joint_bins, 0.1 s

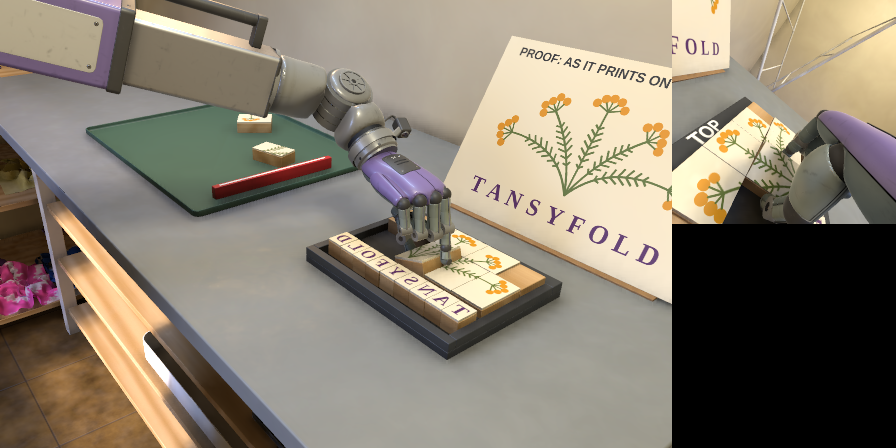R joints 22 72 152 -58 -62 92, 629 -387 41, 1 -30 -96, 1 -95 30, 24, tips 14 15 122, 15 74 123, 7 33 70, -8 29 64, -17 31 56. Torso joints 710. Base. Camera 99 -868 443, 55 70 -46, 79 -61 2

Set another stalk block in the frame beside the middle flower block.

128 128 128 128 128 128 68 128 128 128 128 128 128 128 128 128 128 128 128 128 128 128 128 128 128 128
